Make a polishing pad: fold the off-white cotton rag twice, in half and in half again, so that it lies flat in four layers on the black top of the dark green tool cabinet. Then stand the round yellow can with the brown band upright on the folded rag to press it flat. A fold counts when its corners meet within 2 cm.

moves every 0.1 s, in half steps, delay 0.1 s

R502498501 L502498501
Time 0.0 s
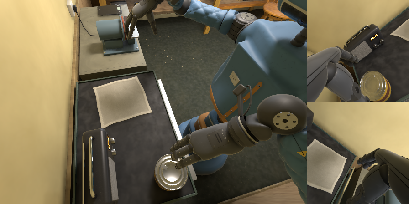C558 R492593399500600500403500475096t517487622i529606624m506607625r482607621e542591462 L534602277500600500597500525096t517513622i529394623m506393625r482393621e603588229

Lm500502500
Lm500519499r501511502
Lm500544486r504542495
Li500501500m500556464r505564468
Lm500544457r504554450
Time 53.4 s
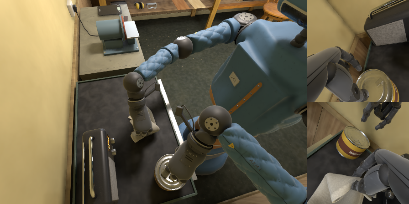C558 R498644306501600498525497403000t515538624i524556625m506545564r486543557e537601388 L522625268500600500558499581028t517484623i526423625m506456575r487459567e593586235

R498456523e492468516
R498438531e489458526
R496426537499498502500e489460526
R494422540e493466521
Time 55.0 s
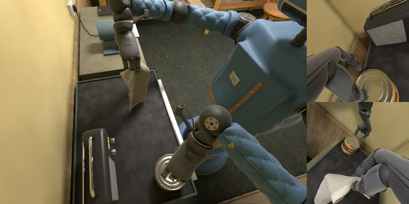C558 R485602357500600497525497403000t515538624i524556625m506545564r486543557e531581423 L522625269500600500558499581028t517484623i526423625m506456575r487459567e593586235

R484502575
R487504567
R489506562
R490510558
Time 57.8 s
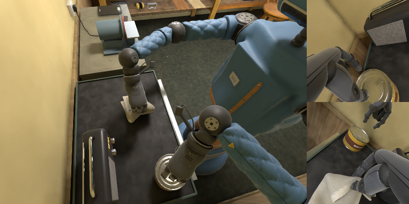C558 R493638327501600498526498403000t515538624i524556625m506545564r486543557e531597410 L522625269500600500558500581028t517484623i526423625m506456575r487459567e593586235

R517538453
R515534457
R513530458
R515530459
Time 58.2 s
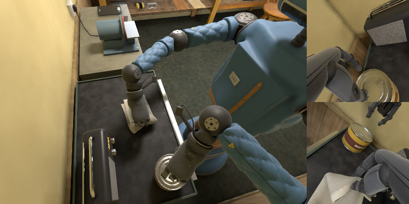C558 R495647316501600498525497403000t515538624i524556625m506545564r486543557e533601400 L522625268500600500558499581028t517484623i526423625m506456575r487459567e593586235

R515528463
R513524469e515500457
R510516478e514494467
hold
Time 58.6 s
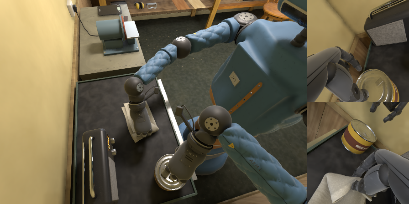C558 R498653308501600498526498403000t515538624i524556625m506545564r486543557e536603391 L522625268500600500558499581028t517484623i526423625m506456575r487459567e593586235

hold
hold
hold
R503496503
R502484505
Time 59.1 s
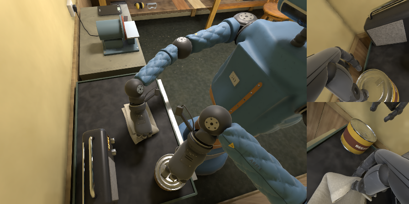C558 R498653307500600497525497403000t515538624i524556625m506545564r486543557e537603389 L522625269500600500558499581028t517484623i526423625m506456575r487459567e593586235

R502466507
R501448509
R502434511
R502424513
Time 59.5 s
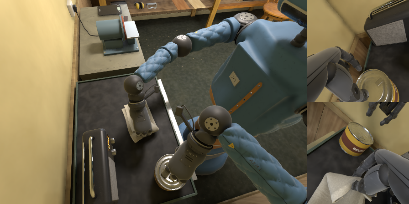C558 R497647307500600497525497403000t515538624i524556625m506545564r486543557e536600390 L522625268500600500558499581028t517484623i526423625m506456575r487459567e593586235

R500420513
R500420511500502500500
R503422510
R503426510e506456489
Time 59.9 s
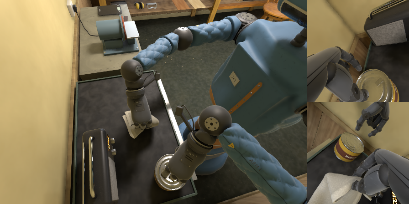C558 R497631309500600497525497403000t515538624i524556625m506545564r486543557e535592392 L522625268500600500558499581028t517484623i526423625m506456575r487459567e593586235

R502430507e512456483
R502432505
R505434504
R504436506
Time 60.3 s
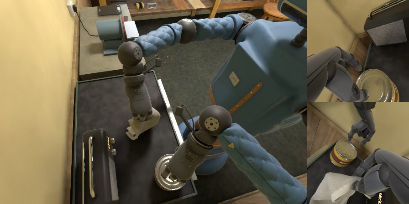C558 R497616310500600497524497403000t515538624i524556625m506545564r486543557e537582390 L522625268500600500558499581028t517484623i526423625m506456575r487459567e593586235

R504440506
R504450506
R504466506
R503490510
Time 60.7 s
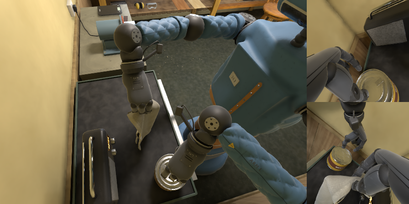C558 R496603310500600497525497403000t515538624i524556625m506545564r486543557e541575384 L522625268500600500558499581028t517484623i526423625m506456575r487459567e593586235

R504512512
R502522520
R501522522
R500524523
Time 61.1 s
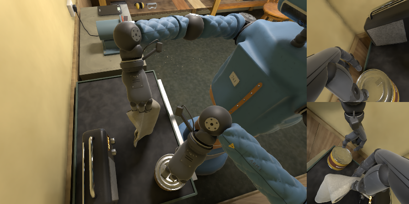C558 R496605312500600498525498403000t515538624i524556625m506545564r486543557e540576387 L522625268500600500558499581028t517484623i526423625m506456575r487459567e593586235

R501528528
R498526535
R494522542e485512543
R490518552
